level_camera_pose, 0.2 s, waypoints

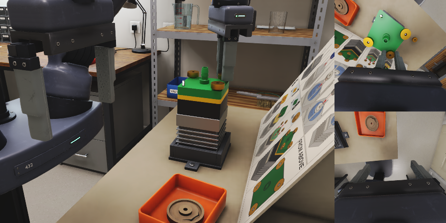R -104 124 324, 0 100 0, -37 0 -93, 110. L 110 138 551, 0 100 0, -13 0 99, 22. Camera 301, 0 37 93, 100 0 0
R474531331500600500463500407110 L528534388500600500487500599022

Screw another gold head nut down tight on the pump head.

L527535388500600500516500599032
